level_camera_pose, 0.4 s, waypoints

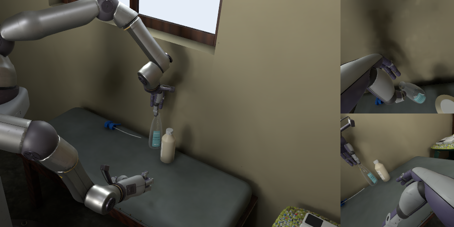R -83 901 970, -21 53 82, 97 2 24, 106, tips 16 -13 136, 28 115 137, 6 116 138, -18 116 134. L 3 793 1290, 0 100 0, -17 0 -98, 43, tips 17 -21 137, 25 -81 138, 5 -81 137, -15 -83 134. Camera 989, 4 53 85, 100 -7 0
R479725493479553582597502524106t500500500i500500500m500500500r500500500 L501698572500600500483500402043t500500500i500500500m500500500r500500500

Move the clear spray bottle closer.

R479725493479553582597502524105t500500501i500499500 L501703572500600500483500402043t500500499
